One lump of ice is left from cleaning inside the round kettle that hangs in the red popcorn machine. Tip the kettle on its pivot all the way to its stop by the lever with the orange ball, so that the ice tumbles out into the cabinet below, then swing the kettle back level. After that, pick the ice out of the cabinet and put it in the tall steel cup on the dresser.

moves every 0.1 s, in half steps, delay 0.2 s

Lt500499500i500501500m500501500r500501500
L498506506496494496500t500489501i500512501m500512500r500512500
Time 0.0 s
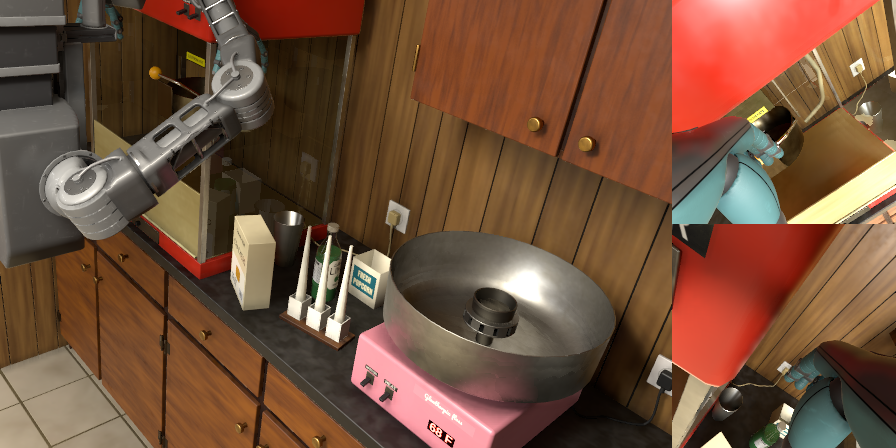C527 R451603643500600499573500568096t515488623i521606624m504606625r487607622e466590548 L358603679500600500426500433096t515512623i521394624m504394625r487393622e277620663

L491516514491484488500t500488501i500514501r500512500
L485526523481472477500t500486501i500513500m500512500r500512500
L481534529475464471500t500487500i500512500m500512500r500512500
L478538535471460469500t500488500i500512500m500512500r500512500
L478542537469458467500t500489500i500505500m500512500r500512500
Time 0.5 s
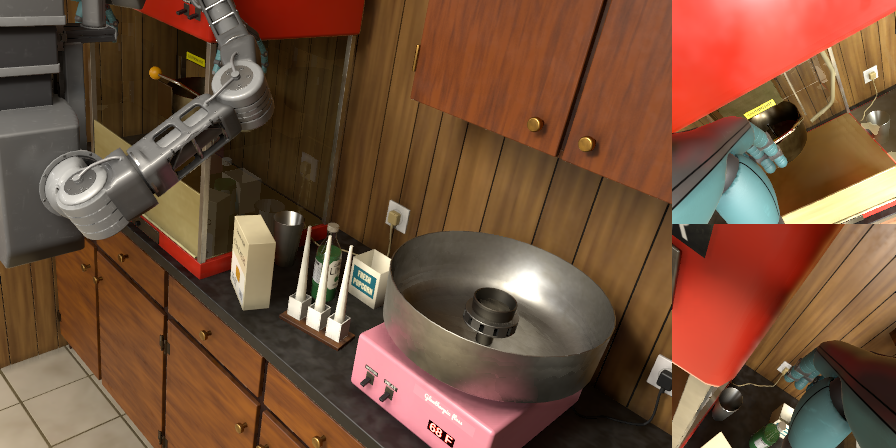C527 R451603643500600499573500568096t515488623i521606624m504606625r487607622e466590548 L357606681511599492436501423073t515497625i521410625m504408625r488407622e275625662

L478542539465456466500t500496500i500505500m500505500r500505500
L478542539465458466500t500497500m500504500r500504500
L478540541463458466500t500498500i500503500m500501500
L478542541463458466500t501487498i500508499m500505499
L480540539461460468500t500496500i500503500m500502500
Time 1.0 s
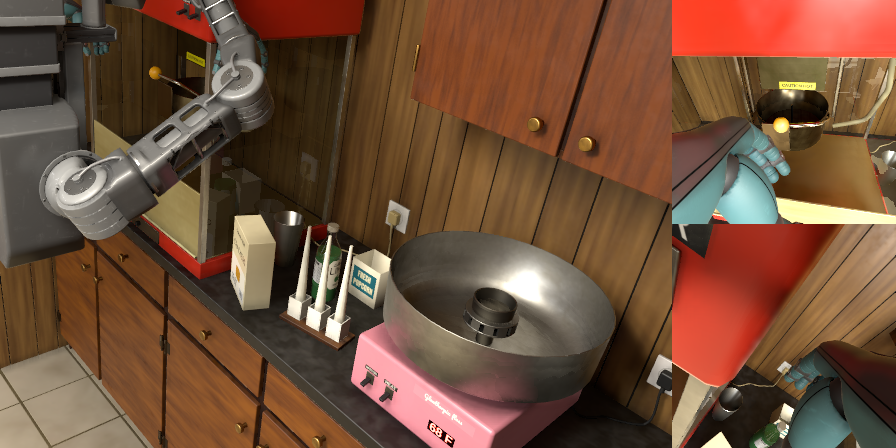C527 R451603643500600499573501568096t515488623i521606624m504606625r487607622e466590548 L353616690545586475467490406050t515486624i521421625m504421625r488420622e269641656

L480540539459462468500t500502500i500498500m500499500
L482538541459462470500m500498501
L482538541457462470500m500499500
L484536541455462472500e493532478
L484536539455462472500e497530482
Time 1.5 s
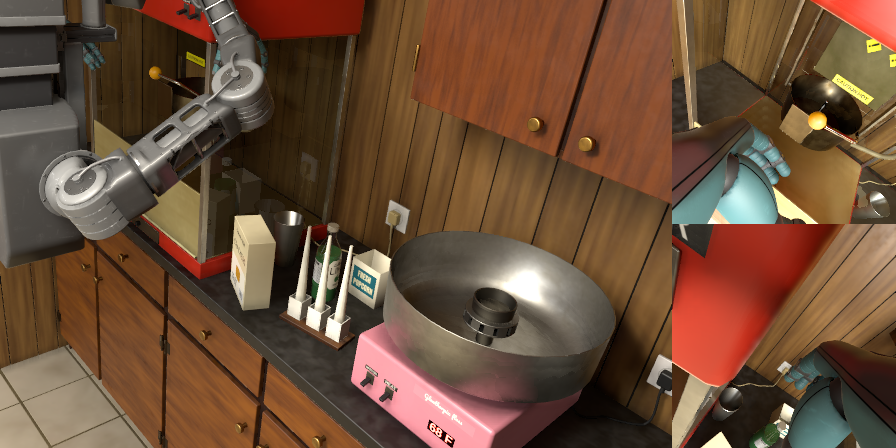C527 R451603643500600499573501568096t515488623i521606624m504606625r487607622e466590548 L349625701575559470493462408047t515483624i521422625m504421626r488421622e264652648

L486534539455464472500e497524484
L486534539453466474500e497516486
L486530541451466476500e498508492
L488528542451466476500e498506494
L488528540449466478500e498504496
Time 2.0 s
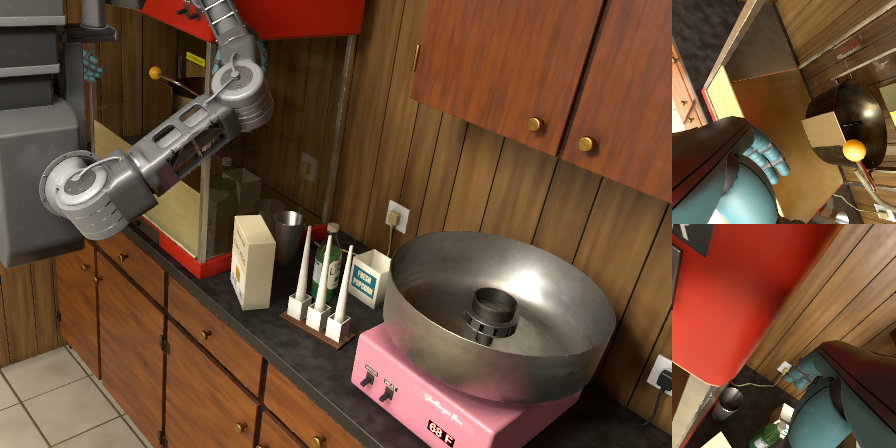C527 R451603643500600499573500568096t515488623i521606624m504606625r487607622e466590548 L346633711594527479506428431047t515484624i521422625m504422625r488421622e263659644

L488524540449466478500
L490520538451470480500
L490518536455474482500
L493514528463478486500
L495510522470484491500e504498506
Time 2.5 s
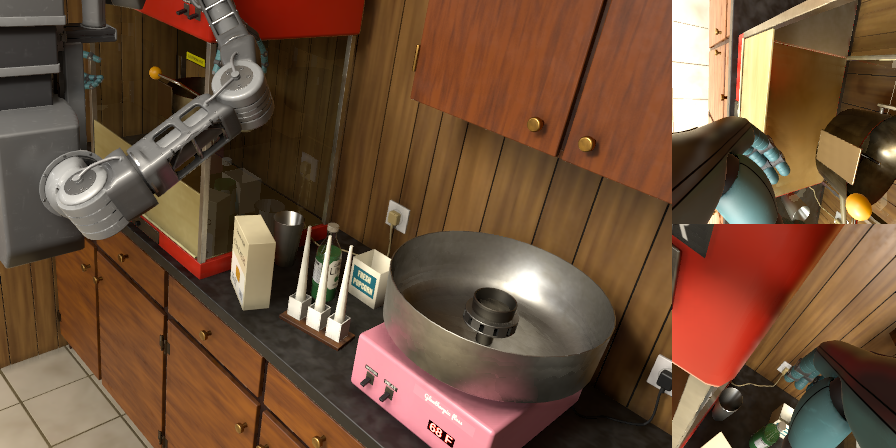C527 R451603643500600499573500568096t515488623i521606624m504606625r487607622e466590548 L344638722600504500504405471047t515484624i521422625m504422625r488421622e263659643

L497506512482490495500
L500500506
hold
L500500500500500500500
hold
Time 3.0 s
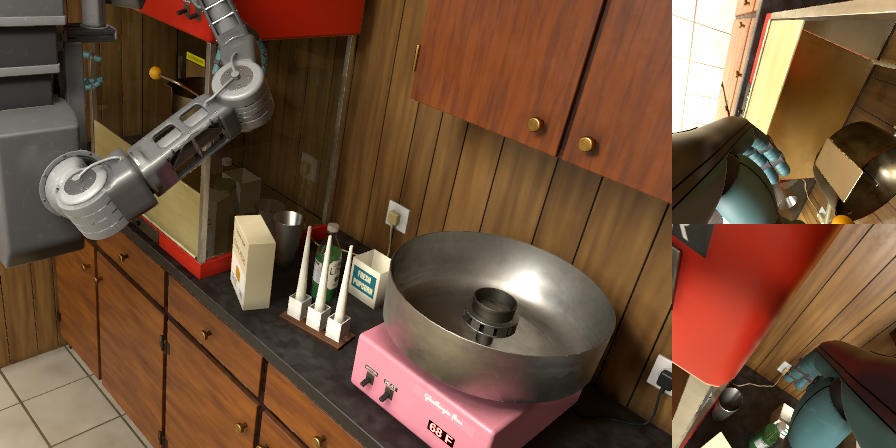C527 R451603643500600499573500568096t515488623i521606624m504606625r487607622e466590548 L343639726599499510500401489047t515484624i521422625m504422625r488421622e263658644

B500501498
B500505487
B500512470
B500519453
B499522446
B498520450
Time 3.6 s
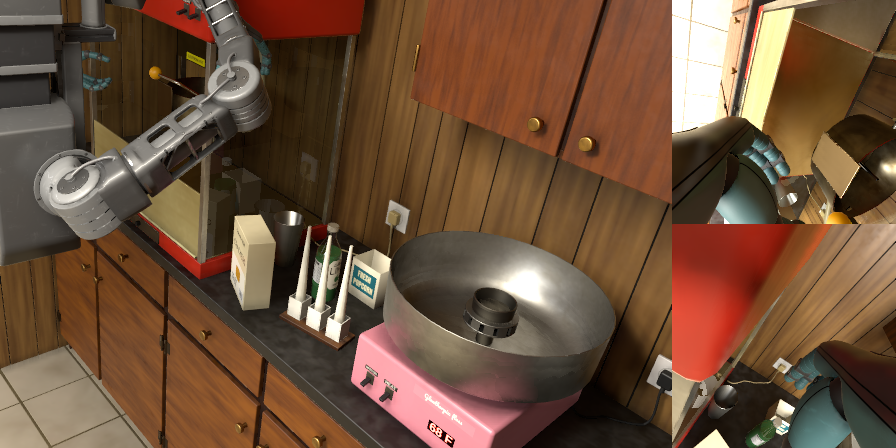C527 R454603640500600499577500564096t515488623i521606624m504606625r487607622e465590546 L350640729600499505499401489047t515484624i521422625m504422625r488421622e265658649

B498514465
hold
hold
hold
hold
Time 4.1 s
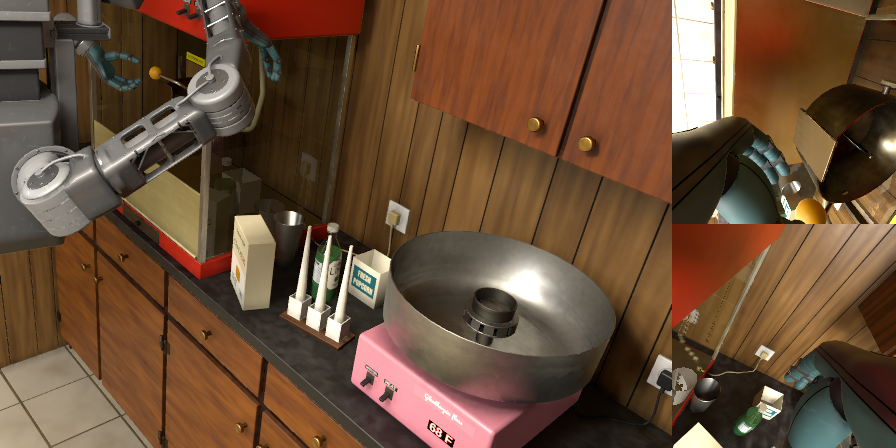C527 R459603633500600500584500554096t515488623i521606624m504606625r487607622e458590537 L368639734600499493498401489047t515484624i521422625m504422625r488421622e275658667

hold
L524498499t500498500i500502500m500502500r500503500
L550496500t500495500i500505500m500505500r500505500
L568496499r500505500
L566498499t500496500i500505500m500505500r500504500
L558502499t500497500i500502500m500501500
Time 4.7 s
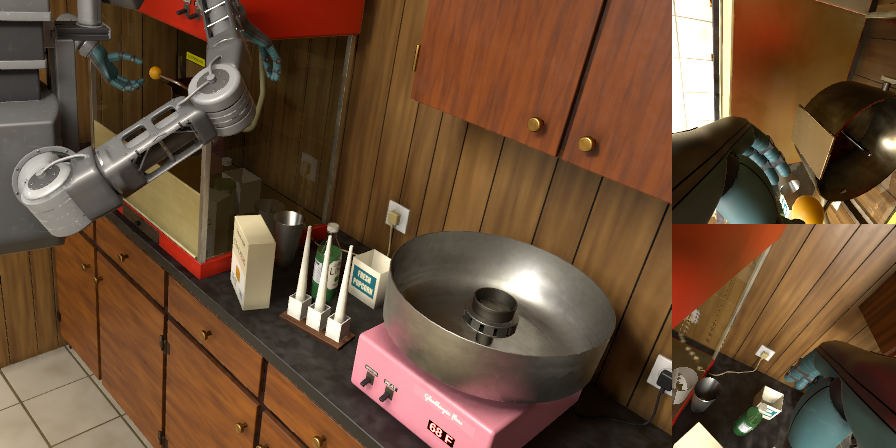C527 R459603633500600499584500554096t515488623i521606624m504606625r487607622e458590537 L372639734600499493498401489043t515482624i521424625m504424625r488424622e276656668

L546504498t501485497i500508499m500504499r500505500
L526506497t502474493i500513497m500506498r500504500
L508504498t502474492i500512497m500506498
Lt499504501i500494501m500498501r500498500
Lt498510503i500490503r500497500
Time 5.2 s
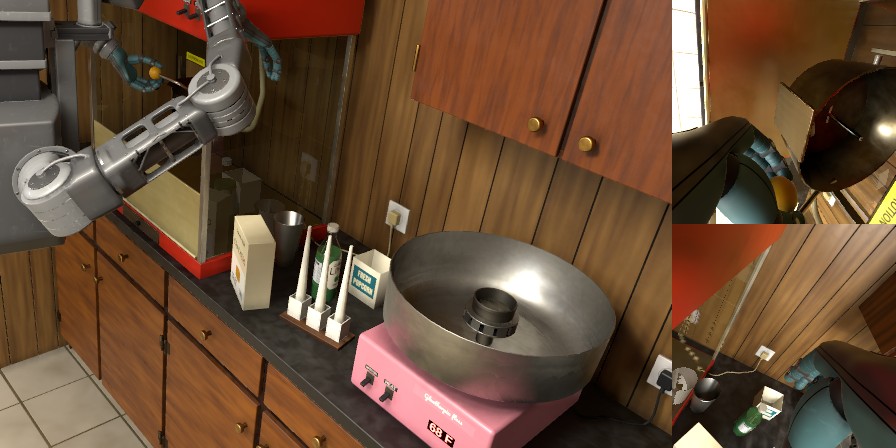C527 R459603633500600499584500554096t515488623i521606624m504606625r487607622e458590537 L385639733600498493498401488026t516474623i521435624m504431624r488431622e278650673

Lt498512502i500490502
L498504500t499506501i500498501e502512498
L496512498504502500500t500501500i500501500e500514496
L492524494508506502500t500498500
L488536491512508505500
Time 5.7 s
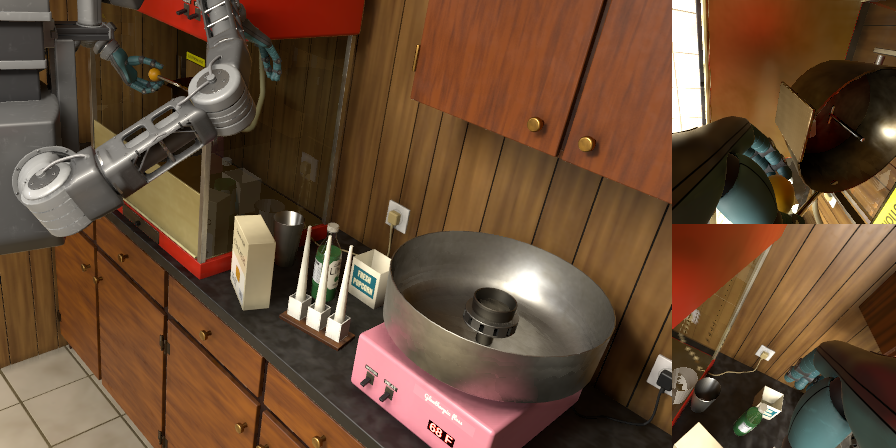C527 R459603633500600499584500554096t515488623i521606624m504606625r487607622e458590537 L385640733600499493498401489037t515480625i521427626m504429625r488429622e278650673

L486550489514512509500t499495499
L483566487518514509500t498491499
L485580487524518511500t498488498e489526479
L488592489528522511500t498485498e491526482
L494602496530524511500t498484498e495518488
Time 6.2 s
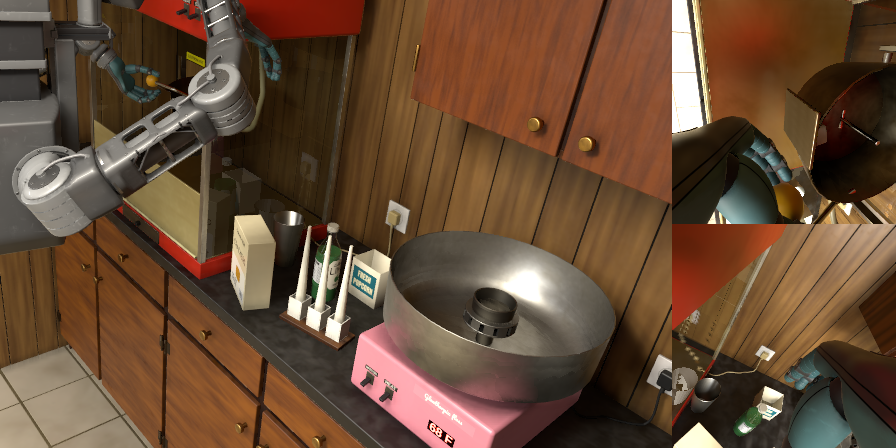C527 R459603633500600500584500554096t515488623i521606624m504606625r487607622e458590537 L382649731599504485501402478043t516487625i521429626m504429625r488428622e276654670

L500608504530524511500t499484498e498510494
L506608510530526511500t500483498
L513606517530526511500t501482497e507472518
L521604525530526509500t501481497e515448533
L529602531530528507500t501481497e528424547
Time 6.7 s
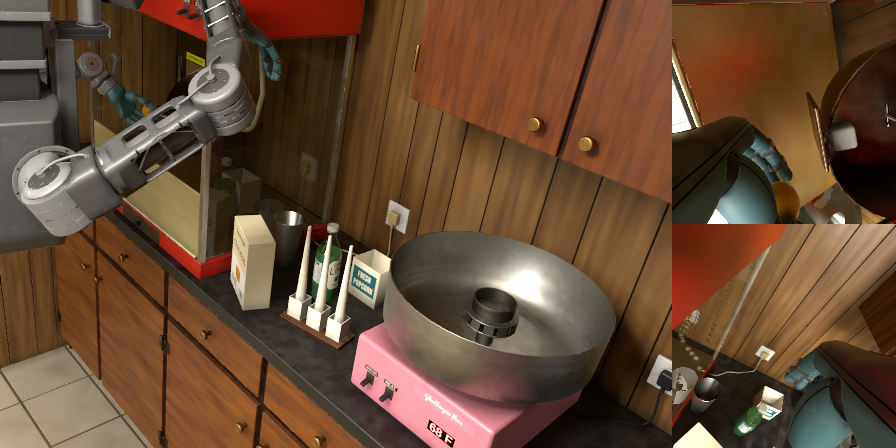C527 R459603633500600499584500554096t515488623i521606624m504606625r487607622e458590537 L382672730593518468502411454040t514483625i521429626m504429625r488428622e275657667

L536596540530528505500t501482497e551416560
L540592546532528505500t501482497e575416567
L546584552532526505500t501482497e601422566
Re500498500 L550576556530524505500t500481497e613446561
L550564556528522503500
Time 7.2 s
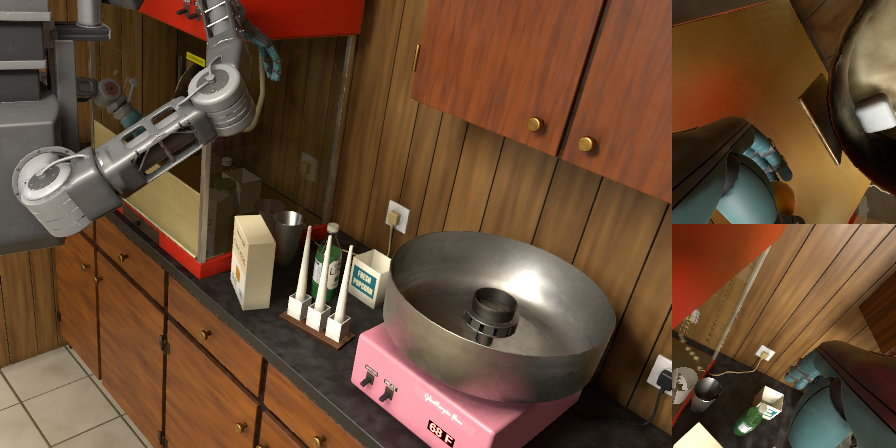C527 R459603633500600499584500554096t515488623i521606624m504606625r487607622e458590537 L390695737582532453491425434036t515480625i521429626m504429625r488428622e285640679

L552558554526522501500t498480496
L550548550526520501500t497478495e599524526
L540534542522516501500t496478495e573536515
L529528533516512503500t495478495e558534509
L517526529t494478495e548530506
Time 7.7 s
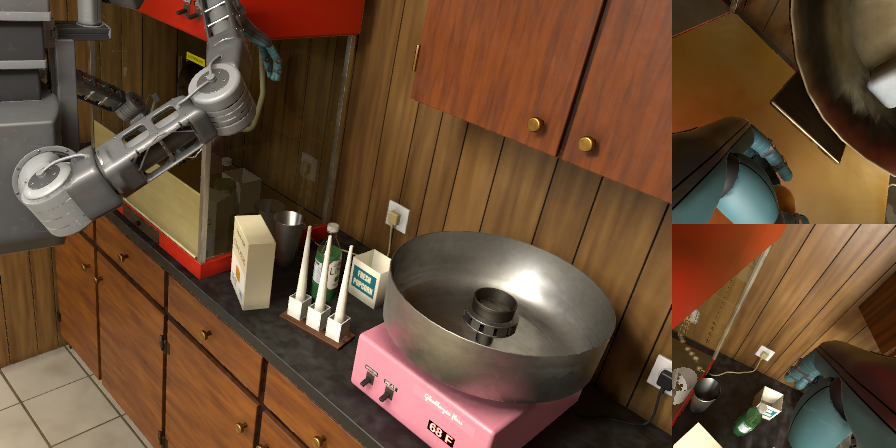C527 R459603633500600499584500554096t515488623i521606624m504606625r487607622e458590537 L402709749572544446477441422037t518480625i521429626m504429625r488428622e311635691

L505524520t493477494e532522503
L497520512
Lt491476494
Lt490475493
Lt490474493
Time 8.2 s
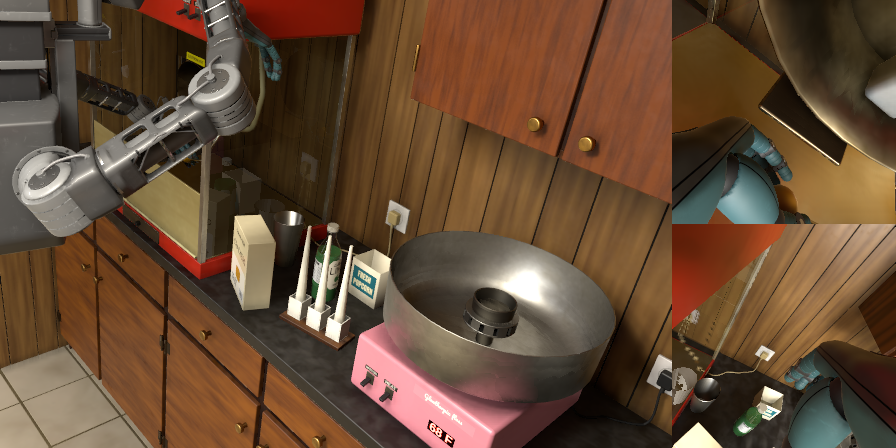C527 R460603633500600499584500554096t515488623i521606624m504606625r487607622e458590537 L408712754568547445473446420037t520481625i521429626m504429625r488428622e321640692

Lt489473492
hold
L490514506t488472492
hold
Lt488471491
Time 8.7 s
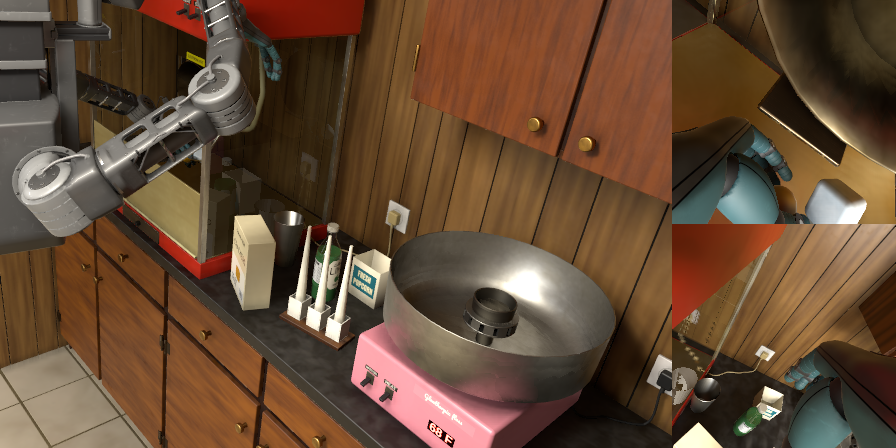C527 R460603633500600499584500554096t515488623i521606624m504606625r487607622e458590537 L408712754569547445473446420037t519481625i521429626m504429625r488428622e321640692

Lt488471491
Lt488470490
Lt488470490
Lt488469490
L488516503t488469490
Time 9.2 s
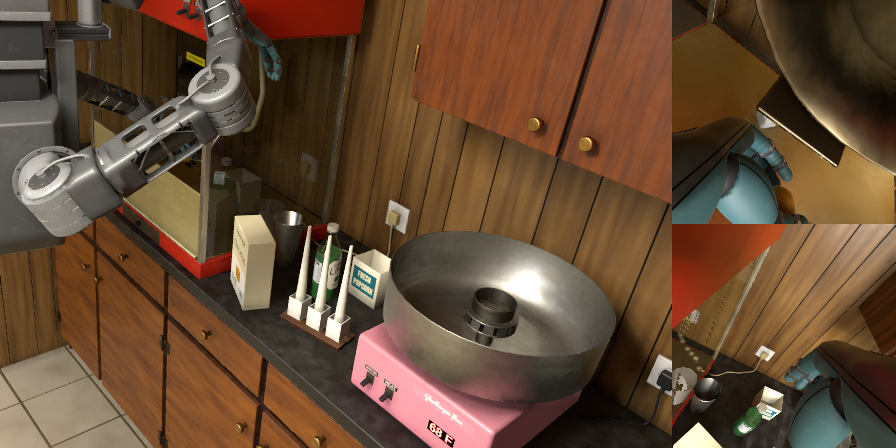C527 R460603633500600499584500554096t515488623i521606624m504606625r487607622e458590537 L408712754569547445473446420036t517480625i521429626m504429625r488428622e321640692

L484508491t488468489
L479498477t488468489e454494494
L468490463496494502500e430490489
L456482456488488501500t491478491e417486482
L446462456482480499500t497488495e403480476
L436450451476476499500t503496499i499507499
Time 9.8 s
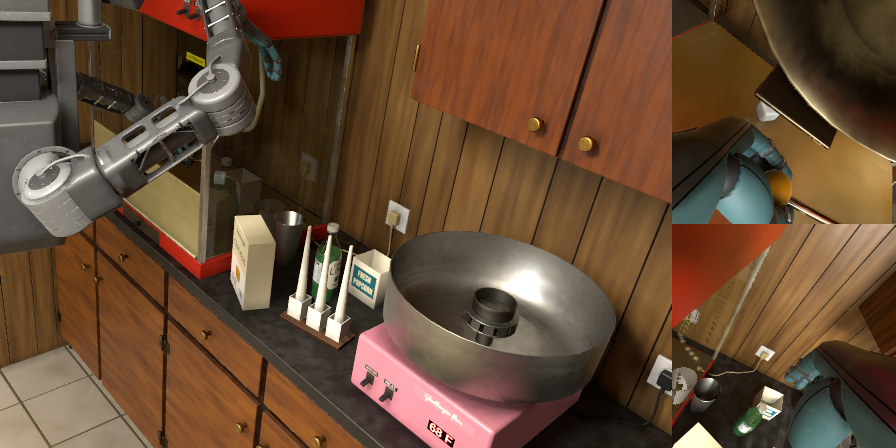C527 R460603633500600499584500554096t515488623i521606624m504606625r487607622e458590537 L406711749569548445475445420019t506462620i521427626m504428625r488428622e313639691

L434438451474472497500t505501501i499510498m500503499
L438428453472472497500t507505503i499512498m500504499
L444418458472472497500t508507504i499512498
L450410464472472497500t508509504i499512498
L455406468472472495500t507509503i499512498m501503499
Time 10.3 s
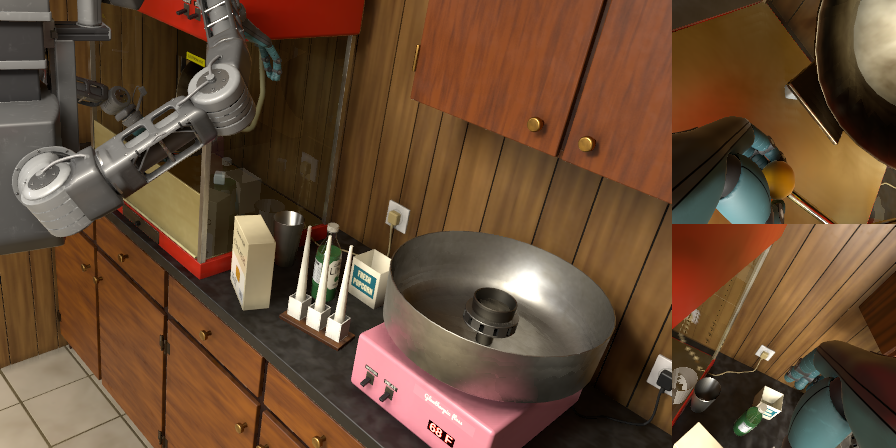C527 R459603633500600499584501554096t515488623i521606624m504606625r487607622e458590537 L392699736579537451490429430020t505460619i521423626m504428626r488428622e288636682

L461402472470472493500t505509502i499511498
L471400479470472493500t502508501i499510498
L479398483470474493500t501506501i500510498
L486396489472476491500
L492396496472476489500
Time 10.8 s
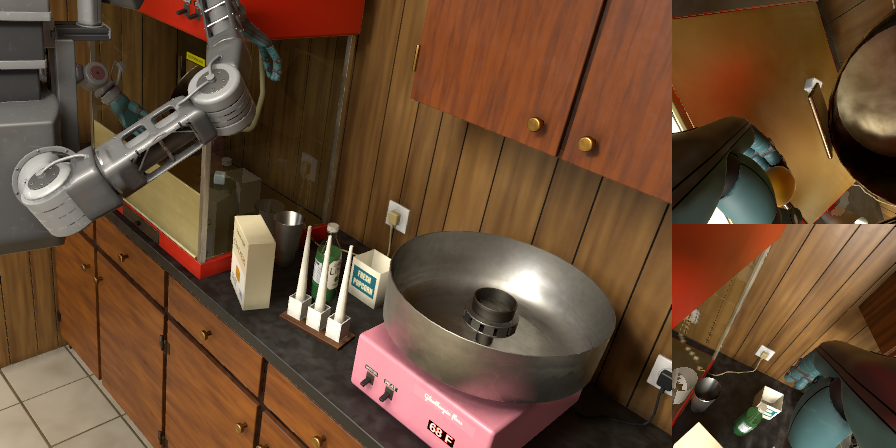C527 R459603633500600499584501554096t515488623i521606624m504606625r487607622e458590537 L383676729591522465502414449030t515474624i520428625m504429625r488428622e272636670

L500398504470476489500t500501500
L506402510470476489500
L511410515474480489500e513504513
L513420517476482489500e515502517
L513434517480486491500i499511498m500504499
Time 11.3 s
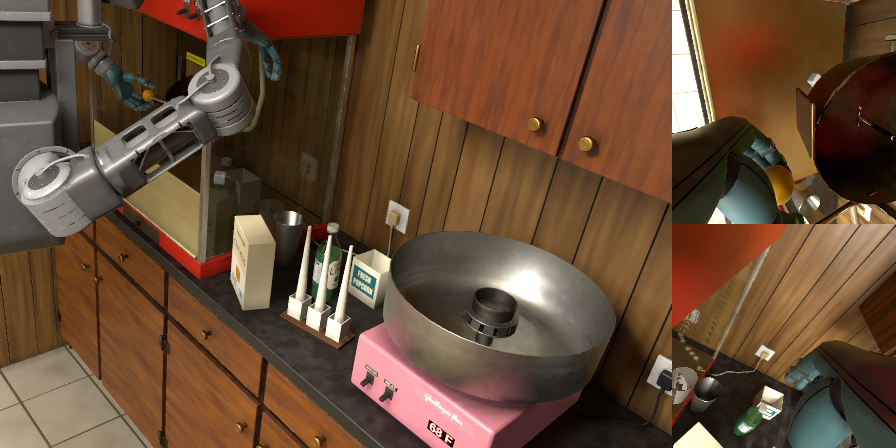C527 R459603633500600499584501554096t515488623i521606624m504606625r487607622e458590537 L382651729598508482503404474034t515477625i521428625m504428625r488428622e270634667

L511446515486488493500i499512498
L508456508492494496500i499513498
L502462504
L498474500i499515497m500506498
Li499518497
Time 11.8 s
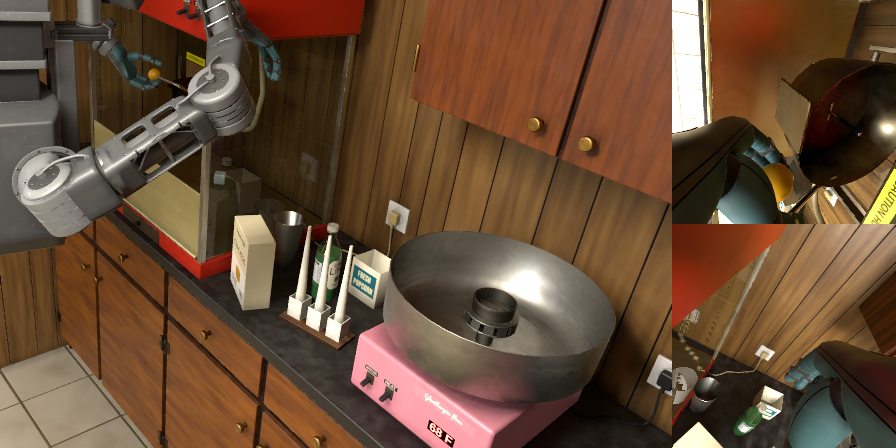C527 R459603633500600499584501554096t515488623i521606624m504606625r487607622e458590537 L385636732600499493499401489036t515477624i521425626m504427626r488428622e273634671

L498486500i498521496m501509497
Li498523495m501510497
Li498524495
L498494502t500509500i498515496m501501497r500491500
L498512506m501499497
L496524508i497513497m501498498
L496522506i498511498m501498499
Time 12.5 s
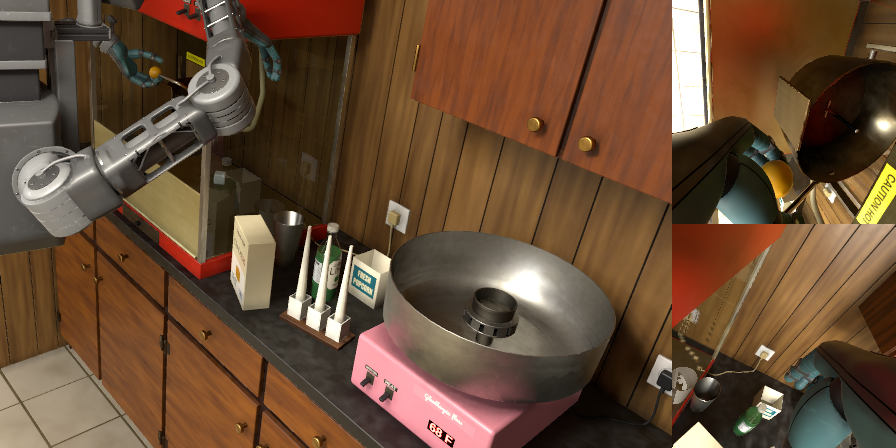C527 R459603633500600499584501554096t515488623i521606624m504606625r487607622e458590537 L385635732600499492498401490040t515479625i522423626m504425626r488426622e274634671

L496514504i499505499m500497501r500499500
Li500501500m499496502
Li500499500
Li500497501
L494504500i500495501 B500500499
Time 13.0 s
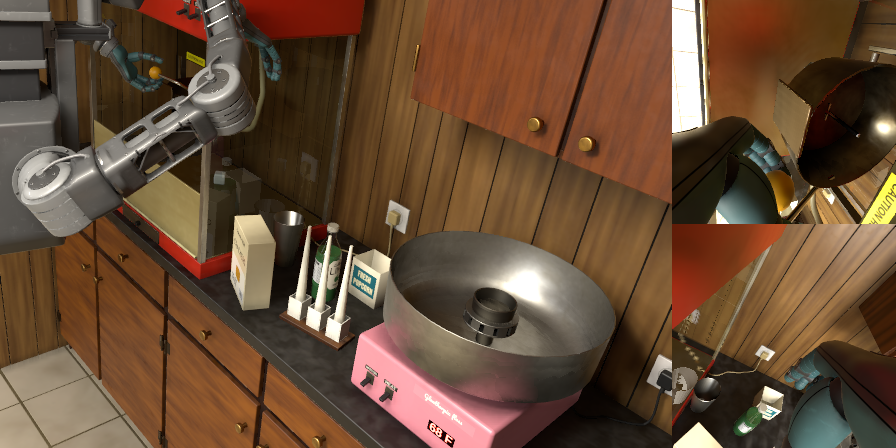C527 R459603633500600499584500554096t515488623i521606624m504606625r487607622e458590537 L385638733600498493497401489045t515486624i520431624m504421625r488419622e274634671

L490502502500498500500i501492501 B500499497
L482502505500496500500i501493501 B501498494
L476502507500496500500i501495500 B501497491
L468500509500496500500 B500497488
L458500508500494500500 B500497486
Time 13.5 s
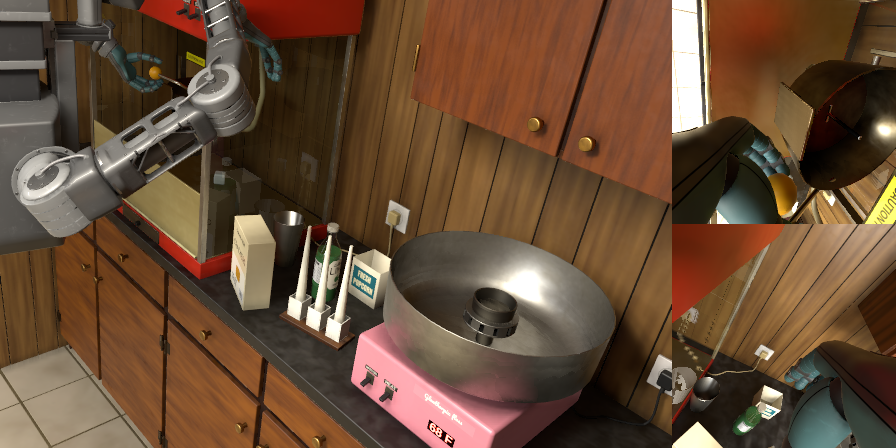C527 R460603632500600499584501554096t515488623i521606624m504606625r487607622e458590536 L384638733600499493498401489050t515486624i520423625m504420626r488419622e274634670

L452500510500494500500i500499500 B501496484
L447500512500494500500e479510477 B502495482
L441500513500492500500e477512475 B501494480
L437500515500490500500e475508473 B501494479
L431500515500490502500e473506471 B502494477
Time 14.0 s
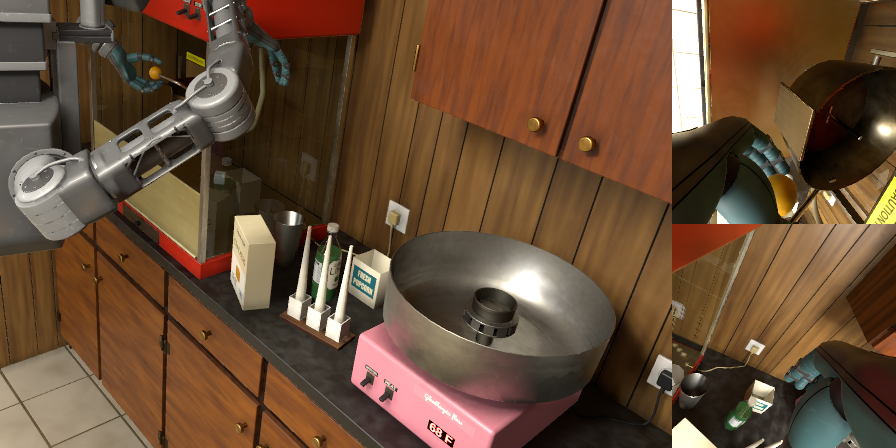C527 R465603625500600500587501549096t515488623i521606624m504606625r487607622e458590530 L384638733600499493498401489051t515486624i521420625m504420626r488419622e276635668

L431500517500490500500e473510469 B502494476
L429500515500490500500 B501494475
L423500515500490500500 B502493475
L425500517500490500500 B503493475
L427500515500490500500 B502493475
